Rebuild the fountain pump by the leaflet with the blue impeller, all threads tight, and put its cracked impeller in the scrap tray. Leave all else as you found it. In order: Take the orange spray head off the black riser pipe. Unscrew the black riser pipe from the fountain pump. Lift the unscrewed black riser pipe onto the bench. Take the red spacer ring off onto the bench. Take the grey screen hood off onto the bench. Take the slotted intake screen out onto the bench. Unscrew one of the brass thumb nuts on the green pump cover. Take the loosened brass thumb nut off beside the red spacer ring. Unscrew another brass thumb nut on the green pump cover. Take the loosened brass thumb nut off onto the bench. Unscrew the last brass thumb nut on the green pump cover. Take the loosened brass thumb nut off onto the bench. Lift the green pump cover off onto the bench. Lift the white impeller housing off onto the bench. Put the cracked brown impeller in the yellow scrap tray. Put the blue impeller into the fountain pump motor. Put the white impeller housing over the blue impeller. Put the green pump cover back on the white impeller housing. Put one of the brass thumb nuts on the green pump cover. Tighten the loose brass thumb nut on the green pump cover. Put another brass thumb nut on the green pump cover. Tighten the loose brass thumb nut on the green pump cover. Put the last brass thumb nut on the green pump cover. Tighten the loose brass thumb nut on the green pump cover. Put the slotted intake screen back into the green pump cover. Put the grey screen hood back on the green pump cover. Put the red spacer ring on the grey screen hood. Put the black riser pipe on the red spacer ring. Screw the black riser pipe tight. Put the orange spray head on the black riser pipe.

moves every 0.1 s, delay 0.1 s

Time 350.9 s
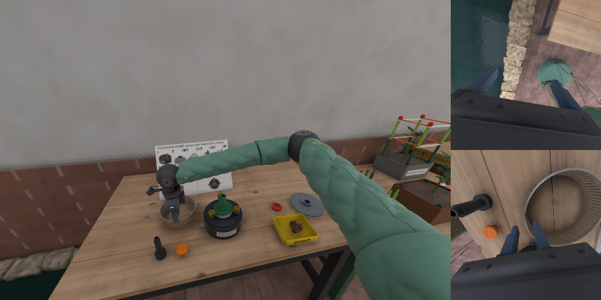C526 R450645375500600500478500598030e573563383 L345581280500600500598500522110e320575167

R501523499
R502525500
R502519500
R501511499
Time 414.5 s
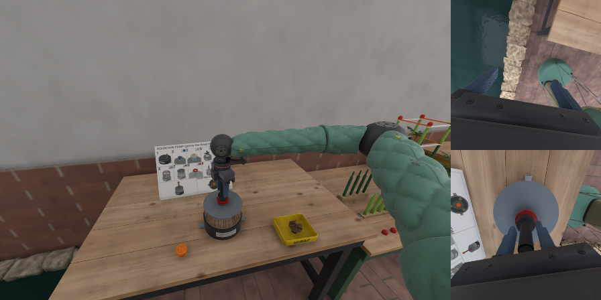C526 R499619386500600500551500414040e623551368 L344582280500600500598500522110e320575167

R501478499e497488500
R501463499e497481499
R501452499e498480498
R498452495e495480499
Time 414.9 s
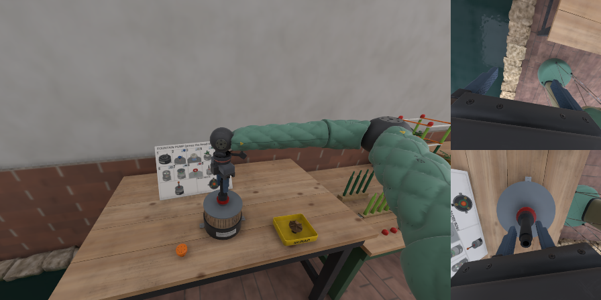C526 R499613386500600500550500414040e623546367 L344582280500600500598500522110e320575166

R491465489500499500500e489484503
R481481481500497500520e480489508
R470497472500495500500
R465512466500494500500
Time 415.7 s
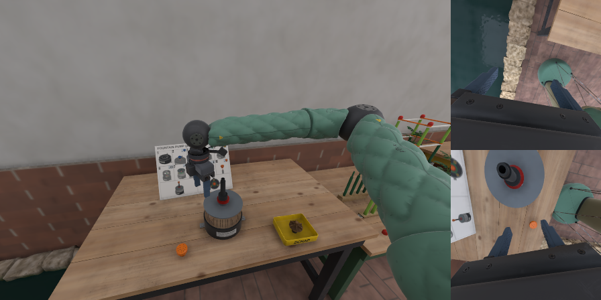C526 R479603367501600501560500420060e605540374 L344582280500600500598500522110e320575167

R475539475500493501500
R477542477500493500500
R480544480500494500500
R484547483500494501500
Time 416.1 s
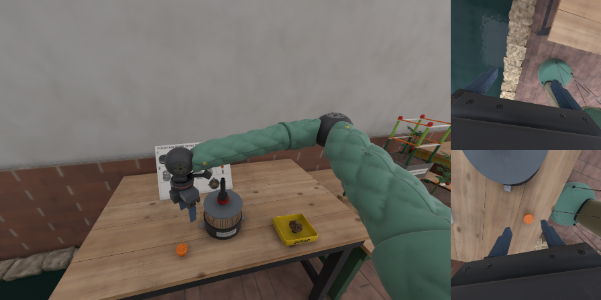C526 R467621356501600500569500427060e590548380 L344582280500600500598500522110e320575167

R488550486500493501500e476531506
R492547490500494501500e479526504
R496539494e486525503
R499527497500498500500
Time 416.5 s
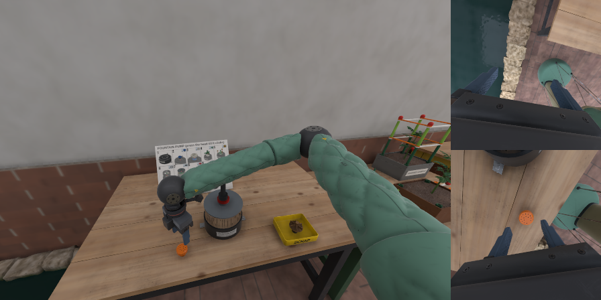C526 R461643350500600500575500434060e580560382 L344581280500600500598500522110e320575167

R501516498500499500500
R501506499
hold
R500500499
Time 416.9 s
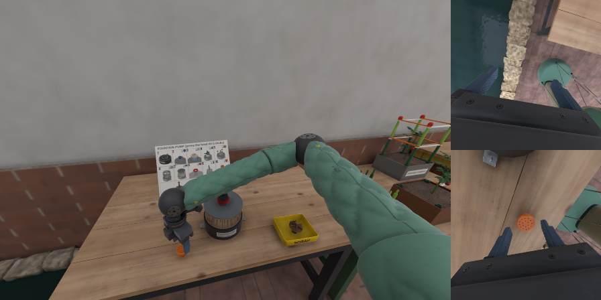C526 R461652349500600500576500435060e579566382 L344582280500600500598500522110e320575167

hold
R501499500
hold
hold
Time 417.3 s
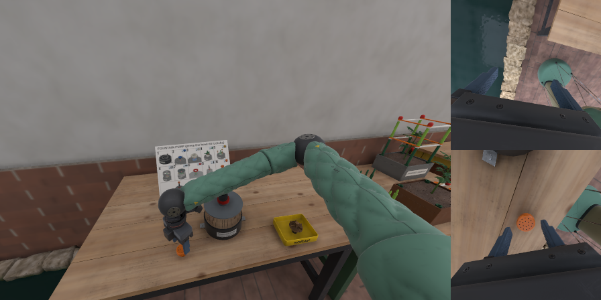C526 R460652349500600500576500435060e578566382 L344582280500600500598500522110e320575167

hold
R501511499
R501524500
R502525500
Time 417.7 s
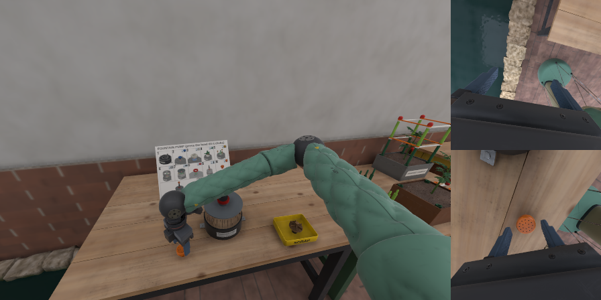C526 R461656350500600500576500435060e578568383 L344582280500600500598500522110e320575167

R502520500e494511500
R501511499
R500503499
hold
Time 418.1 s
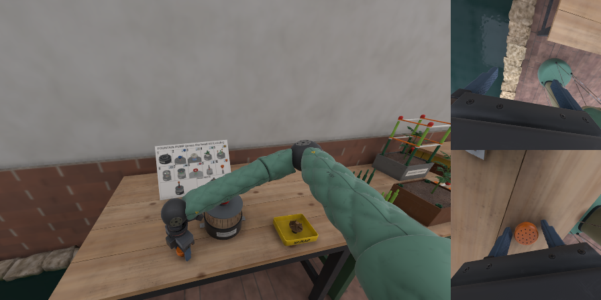C526 R461663350500600500576500435060e577572382 L344582280500600500598500522110e320575167

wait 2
R501498499
R501498498500500500460
R501499498500500500460
R501499499501500500460
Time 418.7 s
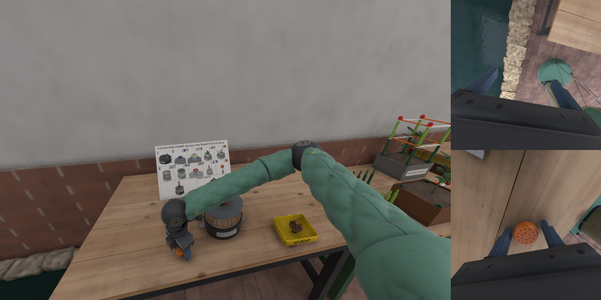C526 R461663349500600500576500435060e577572382 L344582280500600500598500522110e320575167

R501499499501500500460
R501498499500500500490
R501499499500500501490
R501496500500500501490
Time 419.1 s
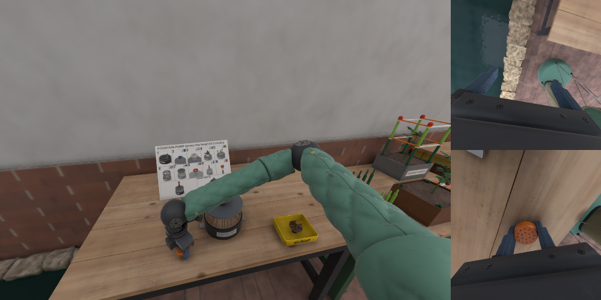C526 R461663349500600500576500435040e577572382 L344582280500600500598500522110e320575167

R502484500
R502469501
R505457504
R510450507e512471498
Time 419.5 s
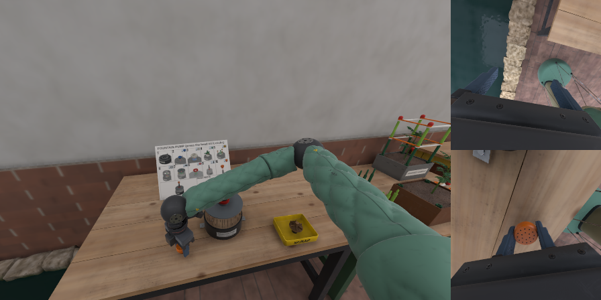C526 R461657350499600501576501435040e579569382 L344582280500600500598500522110e320575167

R514448510e517467497
R517448514
R519452516
R520452517
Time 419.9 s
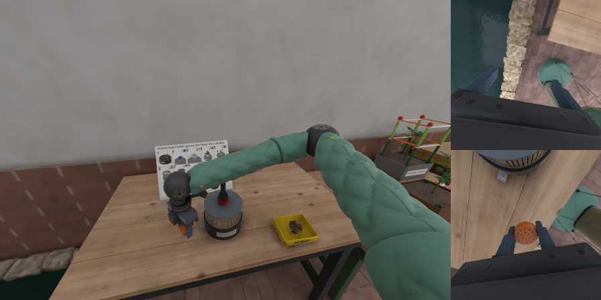C526 R466635354499600501576501435040e587556381 L344582280500600500598500522110e320575167

R522452519
R523453520e524476490
R525455521
R525456522
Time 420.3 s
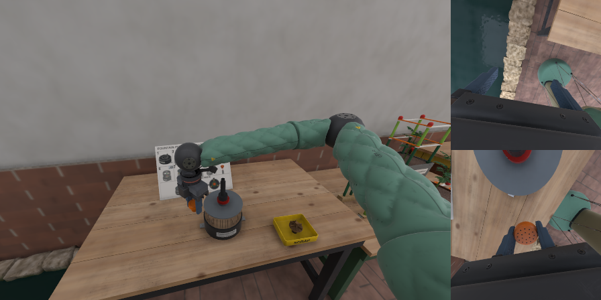C526 R475615363499600500576501435040e600545376 L344582280500600500598500522110e320575167

R527458524
R528461524
R530463526500500499500
R530468526
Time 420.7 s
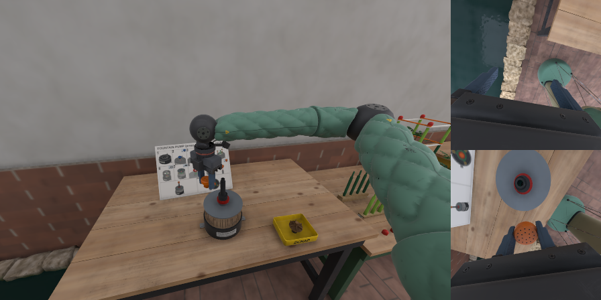C526 R486596374499600500576501435040e613538370 L344581280500600500598500522110e320575167

R528483524e519495490
R523497520e515500493
R515505512e507507498
R506510504e501509502
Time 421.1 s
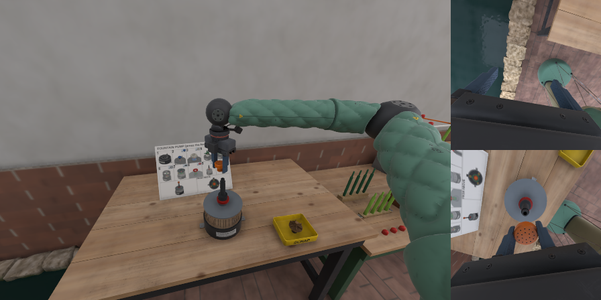C526 R498588385500600500576500435040e623535365 L344582280500600500598500522110e319575167

R502507500
R501502499
hold
hold
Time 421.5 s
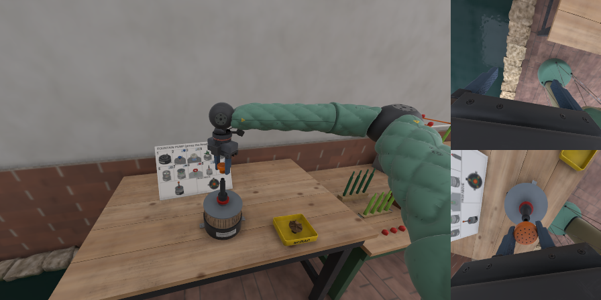C526 R499592386500600500576500435040e624538365 L344582280500600500598500522110e320575166

hold
R501507499
R501515499
R501517499
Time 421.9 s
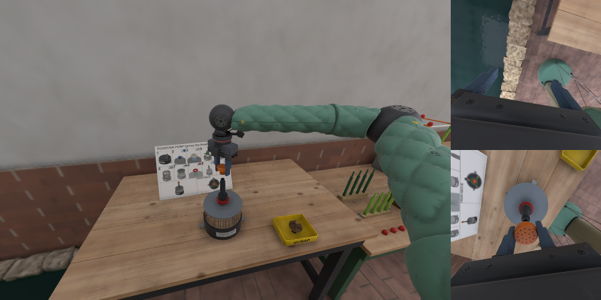C526 R499594386500600500576500435040e624538365 L344582280500600500598500522110e320575167

R501515499
R501511499
R502507499
R502503499
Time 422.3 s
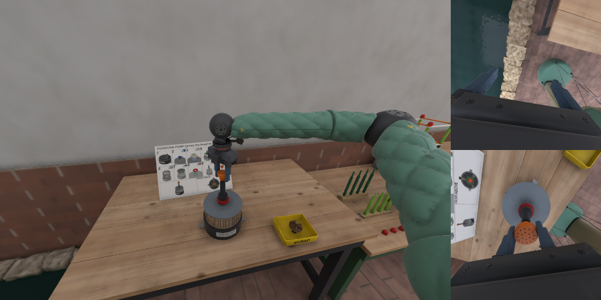C526 R499600386500600500576500435040e624542366 L344582280500600500598500522110e320575167

hold
hold
R501502499
R501504499
R501506499
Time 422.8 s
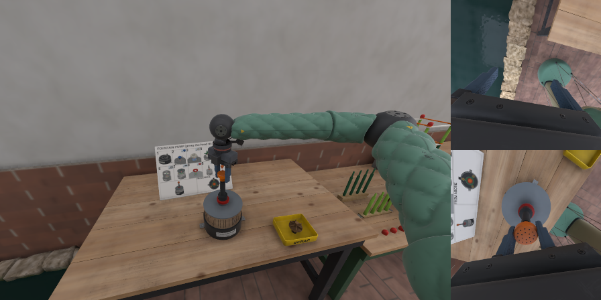C526 R499601386500600501576500435040e624542366 L344582280500600500598500522110e320575167

R501507499
R501508499
hold
R501506499
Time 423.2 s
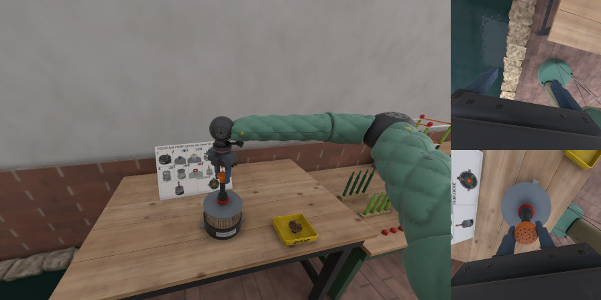C526 R499603386500600501576500435040e624543367 L344582281500600500598500522110e319575167

R501503499
R501501499
R501499499
R501497499
R501496499
hold
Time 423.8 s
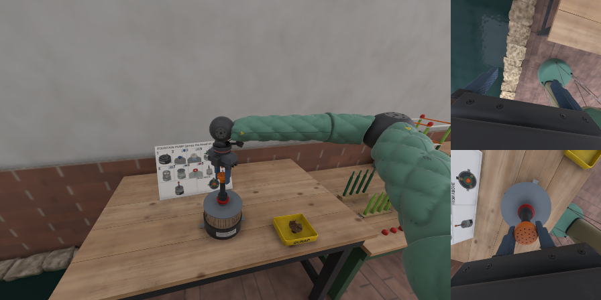C526 R499603386500600500576500435040e624543366 L344582280500600500598500522110e319575167

hold
R501497499500500501525
R501498499
hold
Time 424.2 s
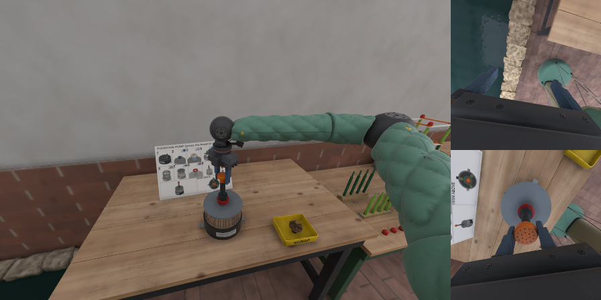C526 R499603385500600500576500435042e624543366 L344582280500600500598500522110e320575166

R502498499
R502488500e497492500
R502474499
R502461496
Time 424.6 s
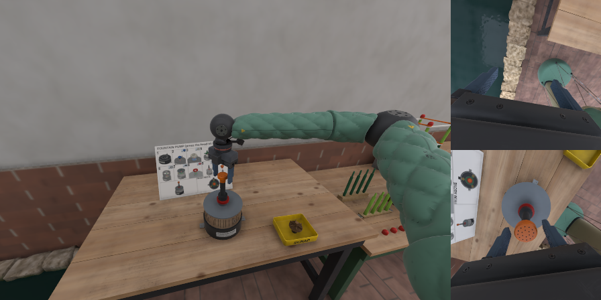C526 R499599386500600500576500435065e624542366 L344582280500600500598500522110e320575167

R504457491
R510463479
R516474467
R520485459e516492488
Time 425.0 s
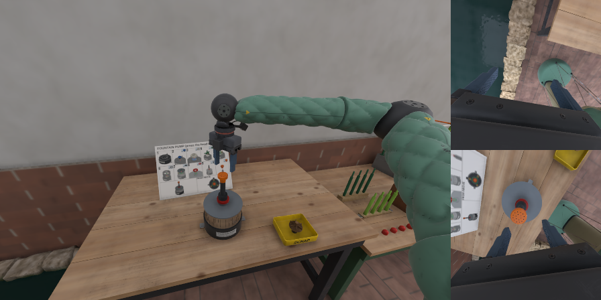C526 R502583379500600500576501435065e627534363 L344582280500600500598500522110e320575167

R522493455
R521498456
R519499460
R513500471
